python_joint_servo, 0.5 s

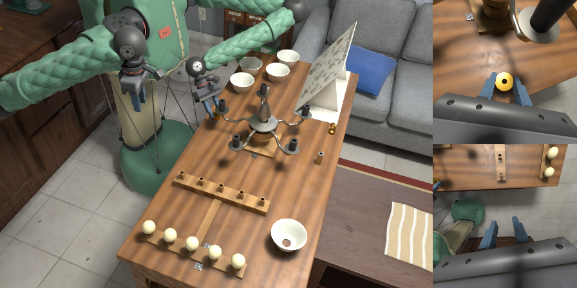R joints 70 94 -39 122 -71 115 12, 468 -579 352, 0 0 -100, 34 -94 0, 32. L joints 95 8 -107 131 -136 86 -70, 505 -191 42, 60 -22 -77, -34 -94 0, 35. Torso joints 559. Camera 1131 -1228 1101, -36 60 -72, 85 52 1
right.servo_j([1.226, 1.643, -0.680, 2.128, -1.243, 2.011, 0.218])
right.gripper.move(0.032)
left.servo_j([1.655, 0.135, -1.868, 2.289, -2.379, 1.509, -1.215])
left.gripper.move(0.035)
torso.move(0.559)

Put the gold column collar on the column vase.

left.servo_j([1.769, 0.199, -1.731, 2.313, -2.199, 1.508, -1.299])
left.gripper.move(0.000)
